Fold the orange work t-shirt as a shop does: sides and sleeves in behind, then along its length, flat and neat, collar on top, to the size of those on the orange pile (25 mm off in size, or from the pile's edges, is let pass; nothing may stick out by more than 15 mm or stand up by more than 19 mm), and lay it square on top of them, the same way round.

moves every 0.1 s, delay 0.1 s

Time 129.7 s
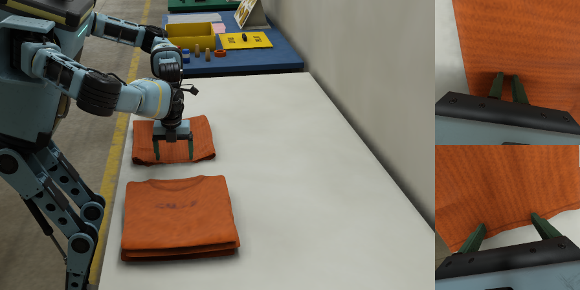C524 R460691648500599514600501498096e422611580 L455693710500600500497500400019e435626783

R502500484
R502499484
R503498485499500500500
R503495485498500500500
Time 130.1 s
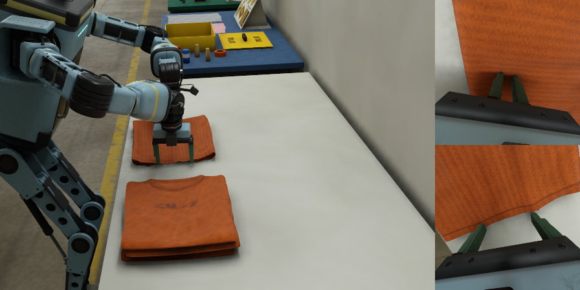C524 R461691642500599514600501498096e418610577 L455693710500600500497500400019e435626783

R502491487497500500500
R501489492497500500500
R501490497497500500500
R500490500497500500500
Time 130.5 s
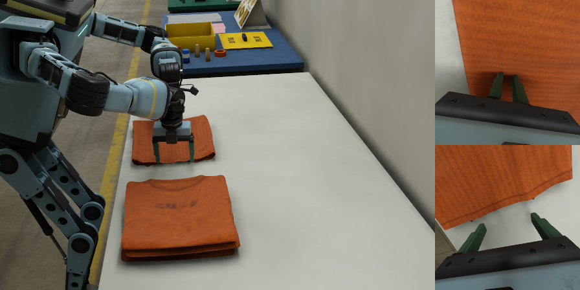C524 R461687637500600510600501498096e416608575 L455693710500600500497500400019e435626783

R500489501
R500489501498500500500e502492501
R500490500498500500500
R500489502498500500500
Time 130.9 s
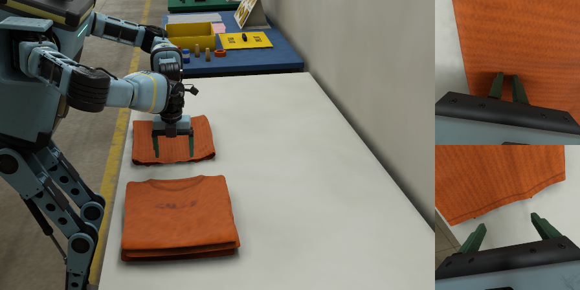C524 R461683637500600506600500498096e417606575 L455693710500600500497500400019e435626783

R500490502498500500500
R500490502498500500500
R500492502
R500495502
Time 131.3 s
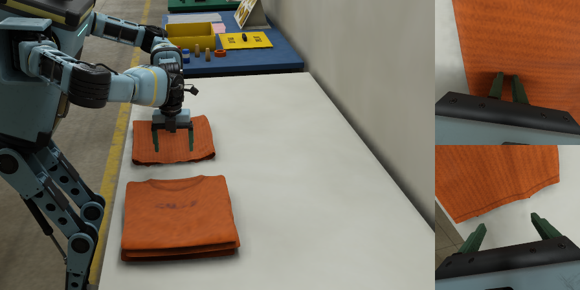C524 R461678638500600504600500498096e418604576 L455693710500600500497500400019e434626783

hold
hold
hold
R496499505499503500497 L500498501
R490498509499506500496 L500494501500499500503
